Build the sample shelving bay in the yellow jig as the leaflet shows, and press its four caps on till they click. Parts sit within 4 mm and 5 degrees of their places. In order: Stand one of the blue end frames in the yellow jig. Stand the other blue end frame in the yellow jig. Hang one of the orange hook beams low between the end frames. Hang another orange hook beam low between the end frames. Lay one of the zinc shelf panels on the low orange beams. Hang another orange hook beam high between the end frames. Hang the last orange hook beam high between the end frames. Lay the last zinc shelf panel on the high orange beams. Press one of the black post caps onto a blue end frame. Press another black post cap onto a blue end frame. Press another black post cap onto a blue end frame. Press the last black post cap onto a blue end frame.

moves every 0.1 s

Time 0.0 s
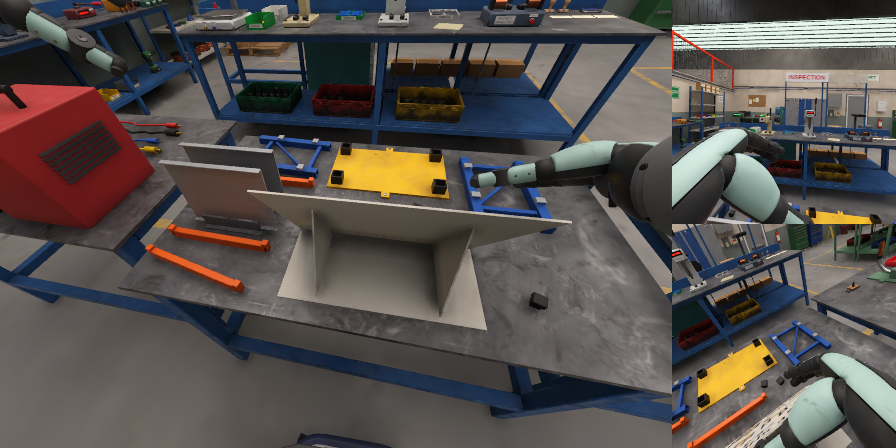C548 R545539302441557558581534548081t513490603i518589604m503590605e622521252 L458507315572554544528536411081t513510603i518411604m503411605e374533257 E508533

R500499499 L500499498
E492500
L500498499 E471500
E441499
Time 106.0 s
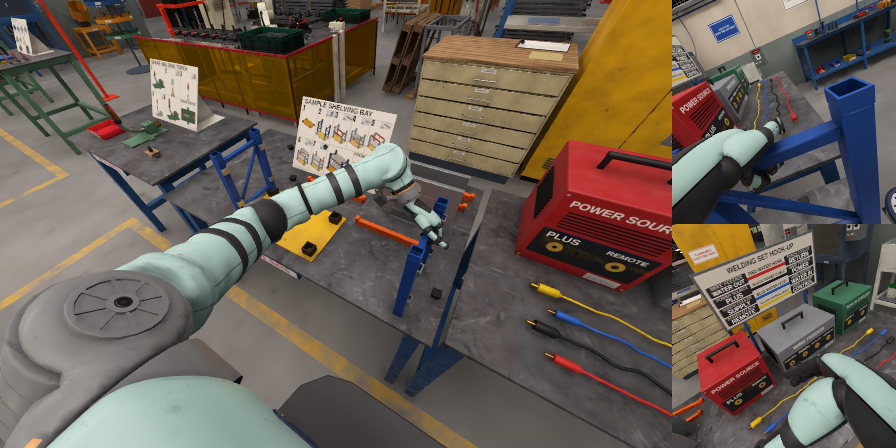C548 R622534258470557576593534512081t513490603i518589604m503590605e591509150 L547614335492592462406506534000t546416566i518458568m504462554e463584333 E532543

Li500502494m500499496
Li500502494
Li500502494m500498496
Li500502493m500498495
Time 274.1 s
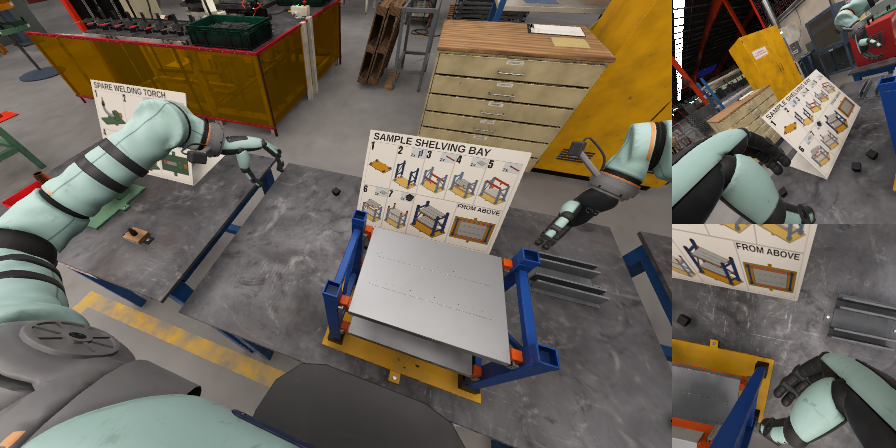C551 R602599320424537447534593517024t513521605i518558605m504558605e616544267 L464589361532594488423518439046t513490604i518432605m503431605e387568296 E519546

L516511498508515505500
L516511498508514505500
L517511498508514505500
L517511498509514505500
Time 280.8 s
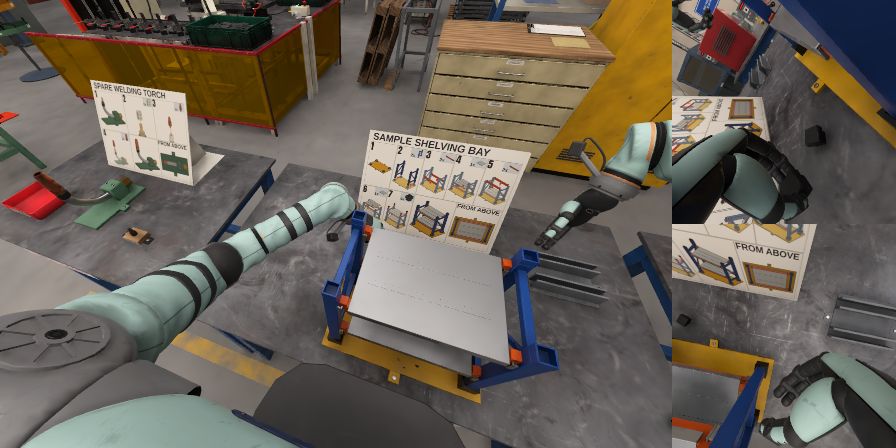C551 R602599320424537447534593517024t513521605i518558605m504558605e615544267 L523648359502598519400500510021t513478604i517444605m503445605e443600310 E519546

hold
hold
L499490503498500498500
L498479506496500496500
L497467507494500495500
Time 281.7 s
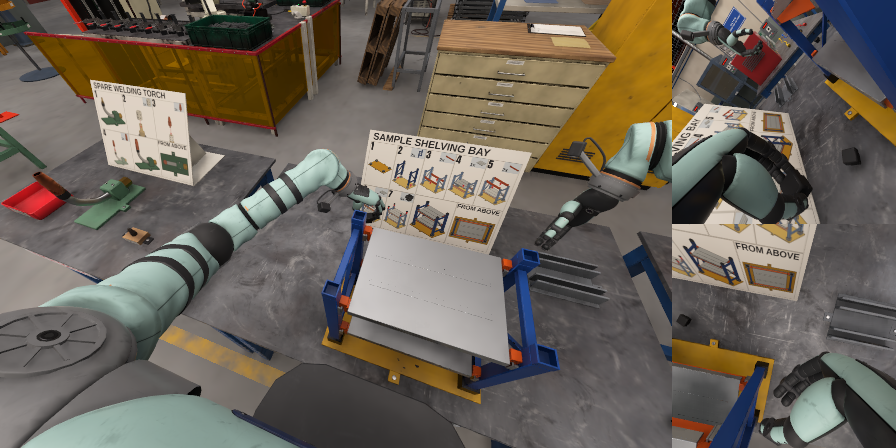C551 R602599320424537447534593517024t513521605i518558605m504558605e615544267 L522627362511599508401510509021t513478604i517444605m503445605e439592316 E519546

L493452490495503496500
L493454487497504498500
L493454484497504499500
L493456481498505499500
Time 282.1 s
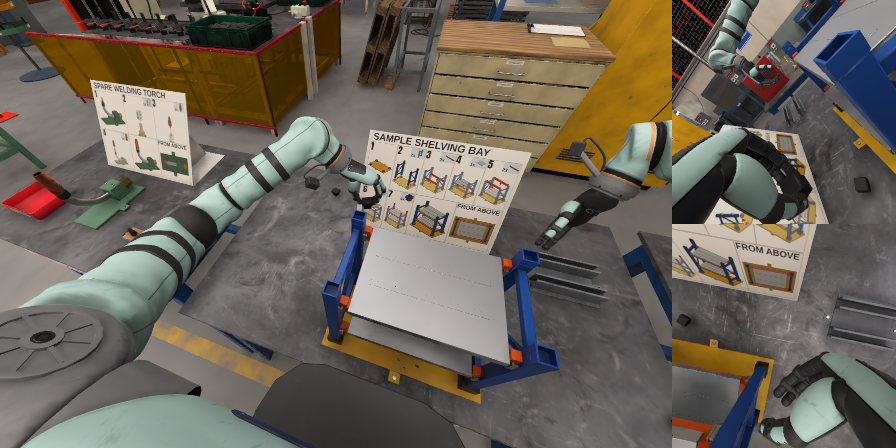C551 R602599320424537447534593517024t513521605i518558605m504558605e615544267 L519606357515599501402515513021t513478604i517444605m503445605e433583320 E519546

L493457479499506499500e493483507
L493457477499506500500e493482507
L493459475499506500500t500486496i500509498
L492462471499507500500
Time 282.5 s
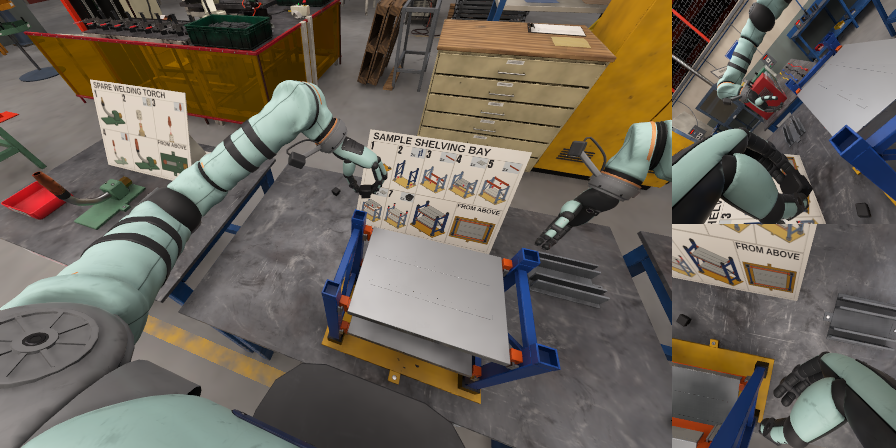C551 R602599320424537447534593517024t513521605i518558605m504558605e615544267 L516586346516599499404516522021t513478604i517444605m503445605e428575323 E519546

L491466468499507500500
L492479467499508500500
L492494469499508500500
L495505481499506500500
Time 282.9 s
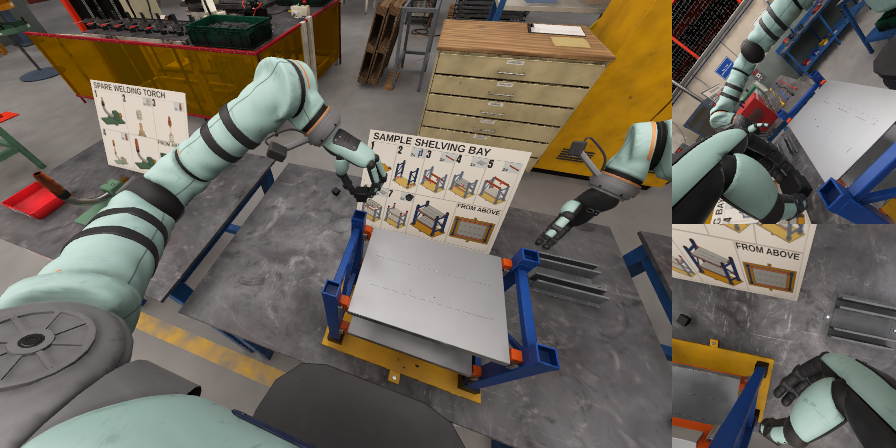C551 R602599320424537447534593517024t513521605i518558605m504558605e615544267 L512577333516599497407516532021t512478604i517444605m503445605e423570323 E519546

L498510492
L500508497
hold
hold
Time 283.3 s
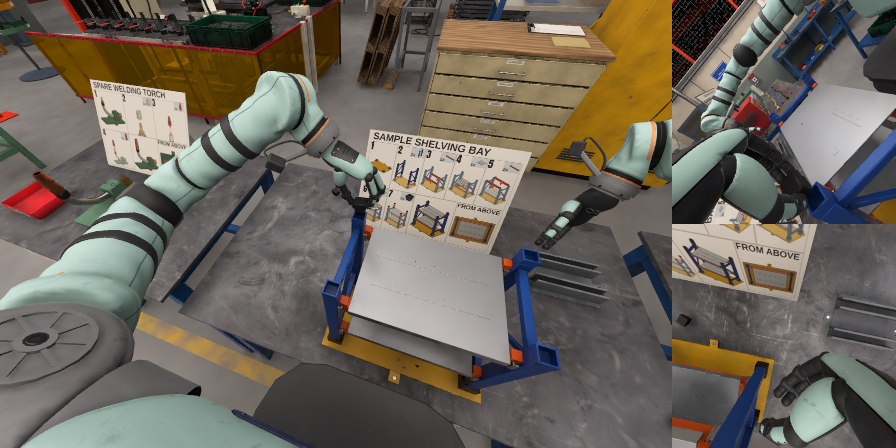C551 R602599320424537447534593517024t513521605i518558605m504558605e615544267 L512580331516599496408516535021t512478604i517444605m503445605e423572322 E519546

hold
hold
L498502499
L498506499
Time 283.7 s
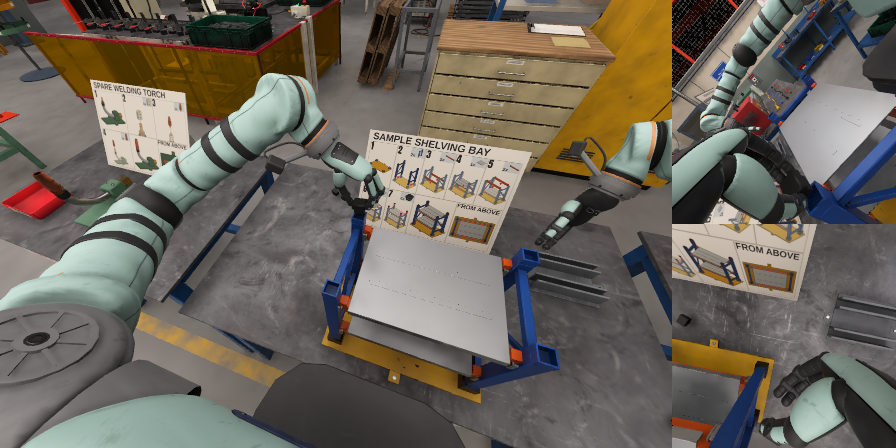C551 R602599320424537447534593517024t513521605i518558605m504558605e615544267 L512581331516599496408516535021t512478604i517444605m503445605e422573322 E519546

L498507499
L498506499500500499500
L499503499
L499501500
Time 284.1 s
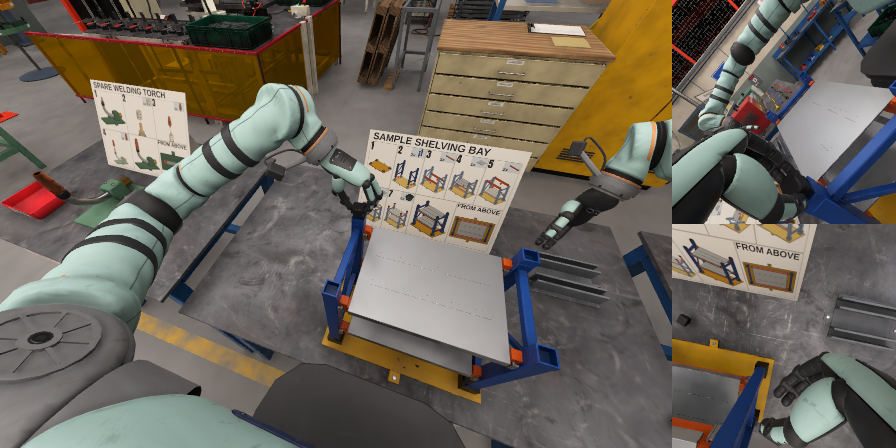C551 R602599320424537447534593517024t513521605i518558605m504558605e615544267 L511584331517599496408517535021t512478604i517444605m503445605e422575321 E519546

L499500501501500501500
L499500500502500501500
L499500499505500502500
L500500498508500504500
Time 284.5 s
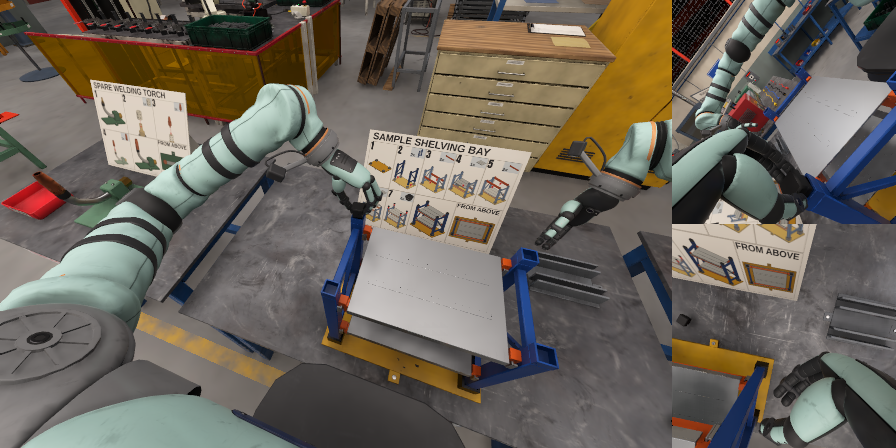C551 R602599320424537447534593517024t513521605i518558605m504558605e615544267 L511584331514599501407513535021t512478604i517444605m503444605e422574321 E519546

L500500497509500505500e505498503
L500500496509500504500
L501500496508500503500
L500500497506500503500
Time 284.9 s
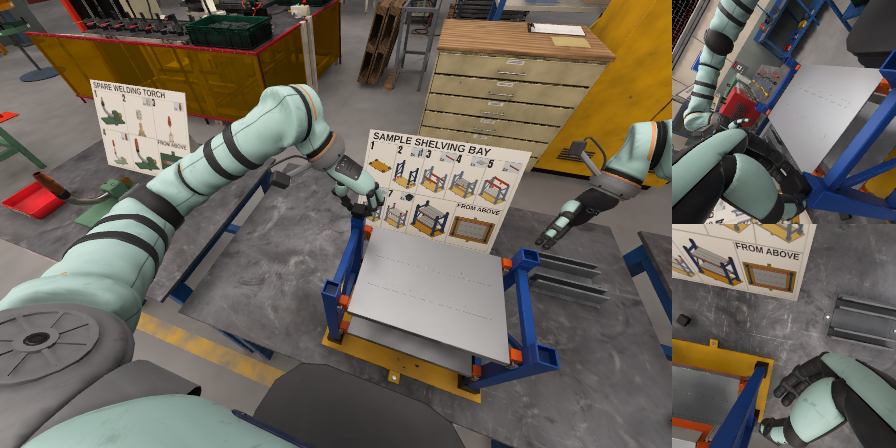C551 R602599320424537447534593517024t513521605i518558605m504558605e615544267 L512585330508599514407503536021t512478604i517444605m503444605e423573322 E519546

L500500497504500502500
L499501498
hold
L499499499
hold
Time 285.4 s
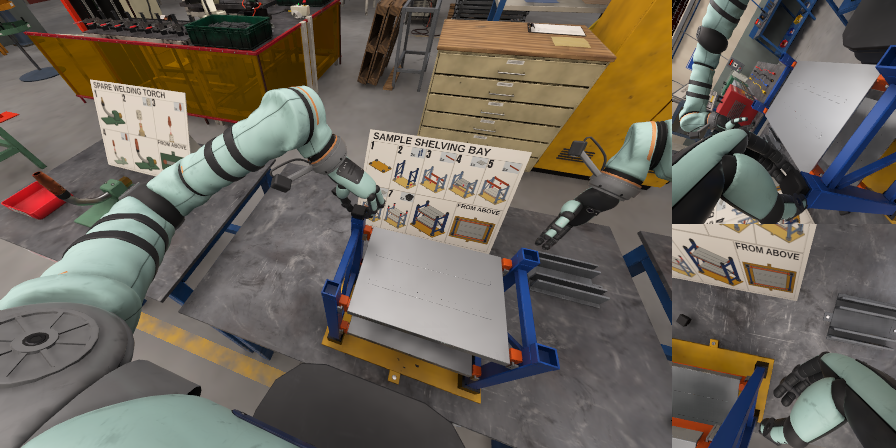C551 R602599320424537447534593517024t513521605i518558605m504558605e615544267 L512585330507598516407501536021t512478604i517444605m503444605e423573322 E519546

hold
L499499499
L499502499t503477492i500516494m501510496
L499504499t505465484i499524490m501514494
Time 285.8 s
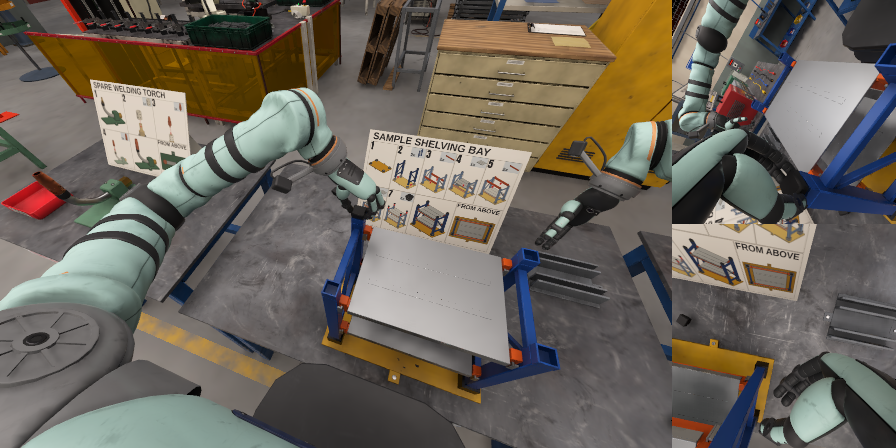C551 R602599320424537447534593517024t513521605i518558605m504558605e615544267 L512586330507598516407501536020t512478604i518445605m503445605e423573322 E519546

L499506499t505464483i499524489
L499508498t505463482i497524489m501515494
L498510498
L498511499t506463481m500514495
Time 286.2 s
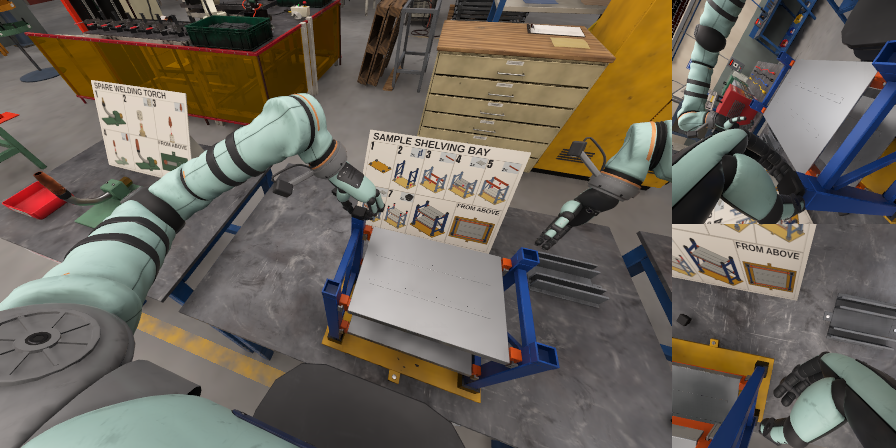C551 R602598320424537447534593517024t513521605i518558605m504558605e615544268 L512588330507598517407501536020t509477604i514446604m504445605e423575322 E519546

hold
hold
hold
L499509502499500501500
hold
